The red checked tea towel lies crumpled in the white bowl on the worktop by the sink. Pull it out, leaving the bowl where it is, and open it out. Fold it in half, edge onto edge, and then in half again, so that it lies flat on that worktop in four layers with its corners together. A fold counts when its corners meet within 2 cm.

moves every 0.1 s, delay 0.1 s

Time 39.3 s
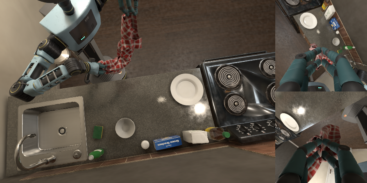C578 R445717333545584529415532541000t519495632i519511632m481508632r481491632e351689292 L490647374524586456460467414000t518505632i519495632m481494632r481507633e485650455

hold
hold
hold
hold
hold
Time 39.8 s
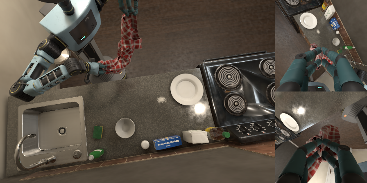C578 R445717333545584529415532541000t519495632i519511632m481508632r481491632e351689292 L490647374524586456460467414000t518505632i519495632m481494632r481507633e485650455

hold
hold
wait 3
R500501502t500525484i500464476m500466476r500535476
R501502503501500499500t500509493i500481489m500483489r500518489
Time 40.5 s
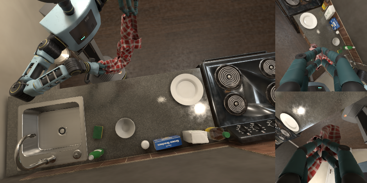C578 R445717333545584529415532541000t519495632i519511632m481508632r481491632e351689292 L490647374524586456460467414000t518505632i519495632m481494632r481507633e485650455

R502503505t500484499i500508498m500511498r500490498
R503504506502501499500t500476499i500522499m500525499r500476499
R504505507503501499500t500475500i500527500m500528499r500472499
R504505507503501499500t500481500i500520501m500521500r500479500
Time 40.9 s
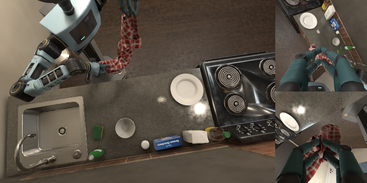C578 R446718334546584530415532542014t519484631i519514630m481514631r481486631e351689291 L490647374524586456460467414000t518505632i519495632m481494632r481507633e485650455

R504505506503501499500t500491500i500509500m500509500r500491500
R504505506503501499500t500497500i500502500m500502500r500498500
R503507503506502499500
R501509499509503498500
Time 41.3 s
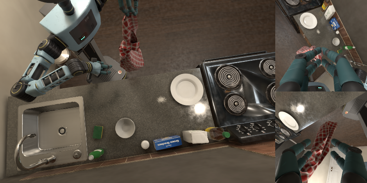C578 R448720336547582532416531544050t519467631i519533631m481534631r481466631e352689291 L490647374524586456460467414000t518505632i519495632m481494632r481507633e485650455

R498511493514504496500
R496513488517505495500
R495515485520505494500
R495516484520505495500
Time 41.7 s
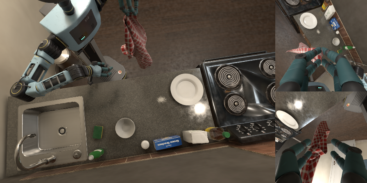C578 R448723334551575541418527551050t519467631i519533631m481534631r481466631e347694292 L491647374524586455460467414000t518505632i519495632m481494632r481507633e485650455

R497516486521504495500
R500517490521503495500
R505517495521502495500
R507518499521502495500 L500499502
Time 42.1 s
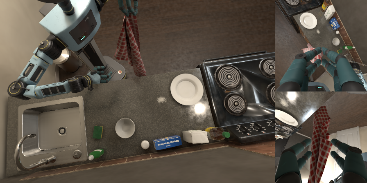C578 R447728329557560556422518561050t519467631i519533631m481534631r481466631e339699295 L490647374524586455460467414000t518505632i519495632m481494632r481507633e485650455

R509518501521501495500
R509518502521501495500
R508516501518501496500
R506512501514501497500
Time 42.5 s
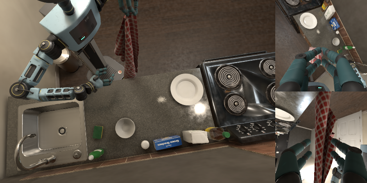C578 R450734329561542568424506564050t519467631i519533631m481534631r481466631e341701294 L490647374524586456460467414000t518505632i519495632m481494632r481507633e485650455

R503507501
R501503502504500499500
hold
hold
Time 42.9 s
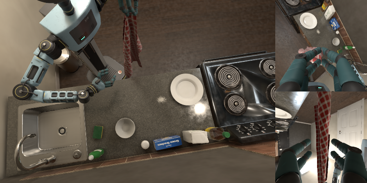C578 R452737329562531572424500565050t519467631i519533631m481534631r481466631e343703293 L490647374524586456460467414000t518505632i519495632m481494632r481507633e485650455

hold
hold
hold
hold
